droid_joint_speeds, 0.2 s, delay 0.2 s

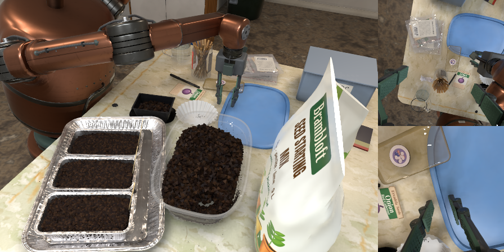R joints 125 22 -91 74 112 -80 -19, 687 129 30, 0 -1 -100, 100 7 0, 38. L joints 152 74 -104 85 127 -106 41, 642 315 331, 0 0 -100, 0 -100 0, 138. Torso joints 145. Camera 893 -755 678, -28 70 -66, 92 39 3

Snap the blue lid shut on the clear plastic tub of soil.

[-0.03, -0.01, -0.01, 0.02, -0.03, 0.03, 0.01, 0.72, 0.00, 0.00, 0.00, 0.00, 0.00, 0.00, 0.00, 0.00, 0.000]
